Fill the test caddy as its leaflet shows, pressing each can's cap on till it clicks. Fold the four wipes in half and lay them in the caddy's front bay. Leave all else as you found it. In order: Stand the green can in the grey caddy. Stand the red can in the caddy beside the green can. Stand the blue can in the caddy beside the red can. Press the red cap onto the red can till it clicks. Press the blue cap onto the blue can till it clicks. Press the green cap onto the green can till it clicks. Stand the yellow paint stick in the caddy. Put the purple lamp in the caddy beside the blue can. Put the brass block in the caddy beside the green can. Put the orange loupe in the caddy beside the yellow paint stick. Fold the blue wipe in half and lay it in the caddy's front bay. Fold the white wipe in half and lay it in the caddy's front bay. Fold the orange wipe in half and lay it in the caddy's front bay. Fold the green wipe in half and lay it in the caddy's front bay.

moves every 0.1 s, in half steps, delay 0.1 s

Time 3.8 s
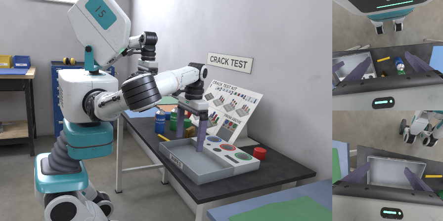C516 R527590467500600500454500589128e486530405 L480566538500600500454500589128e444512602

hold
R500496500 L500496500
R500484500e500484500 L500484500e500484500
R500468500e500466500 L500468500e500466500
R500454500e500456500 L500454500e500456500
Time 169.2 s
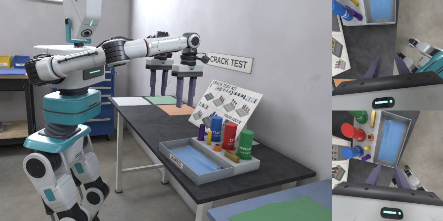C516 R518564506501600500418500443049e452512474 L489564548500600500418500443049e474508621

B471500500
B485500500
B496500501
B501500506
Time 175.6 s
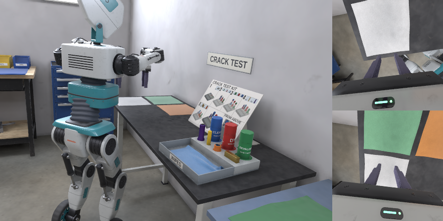C516 R464595731501600500540500408046e487526660 L417595711499600500540500408046e342522715

R497574502 L497576500e501530504
R498574501 L497574500
R497566500 L499564498502500499500
R498556501 L500556500
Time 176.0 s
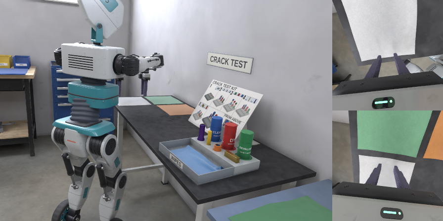C516 R463611731500600500540500408046e487534661 L416611711499600500540500409046e343529716

R500542500 L500542500
R502530499 L500530500
R502514499 L500514500
R501504502 L500504500
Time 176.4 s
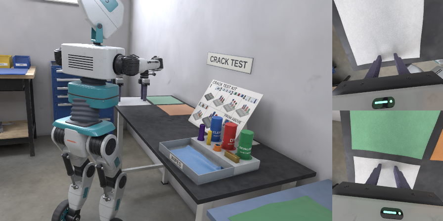C516 R463618731500600500540500408046e487538661 L416618711500600500541500409046e344533716

hold
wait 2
R500502500 L500502500
R500504500 L500504500
R500508500 L500506500
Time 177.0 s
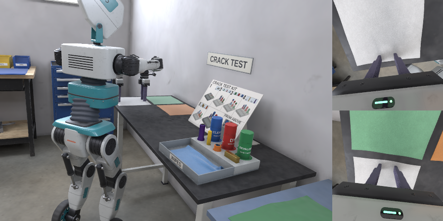C516 R463618731500600500540500408046e486538661 L416618711500600500541500409046e344533717

R500508500 L500506500
R500510500498498501500 L500508500
hold
R499510498500500500500
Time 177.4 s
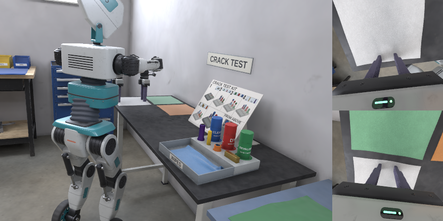C516 R463618732500600500541500409046e486538661 L416618711500600500540500409046e344533717

R499508498500500500494 L500506500500500500494
hold
L500506500500500500494
hold
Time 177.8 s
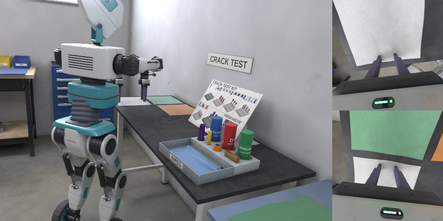C516 R463618731500600500541500409043e486538661 L416618711500600500540500409046e343533717

hold
R500506500
R500508500498500501494 L500506500500500500494
hold
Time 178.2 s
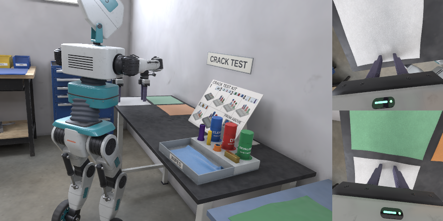C516 R463618732500600500541500409035e486538661 L416618710500600500540500409041e343533717

L500506500500500500494
hold
L498508501
hold
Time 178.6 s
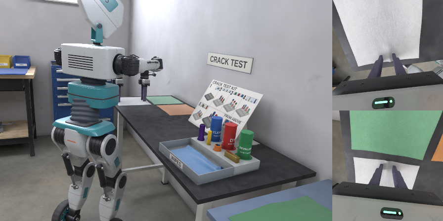C516 R463618732500600500541500409035e486538661 L416618710500600500540500409035e343533717

R499508498500500500493 L498506501498500501493
hold
hold
R500508500498500501504
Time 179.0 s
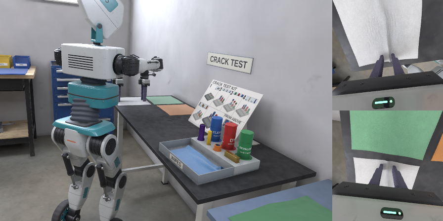C516 R463618731500600500541500409028e486538661 L416618710500600500540500408028e344533717

hold
R500510500 L498508501
R500510500500500500494 L498508501500500500494
hold
hold
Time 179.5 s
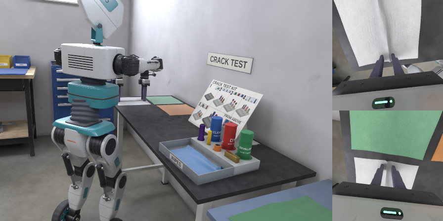C516 R463618731500600500541500409029e486538661 L416618710500600500540500408028e343533717

L498506501
hold
hold
R500508500500500500494 L498508501500498500494
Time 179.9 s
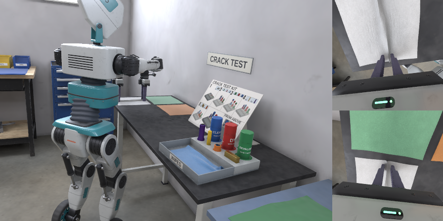C516 R463618731500600500541500409023e486538661 L416618710500600500540500408023e343533717

hold
R500510500498500501494 L498508501500500500494
L498506501
R500508500500500500496 L498506501500500503496
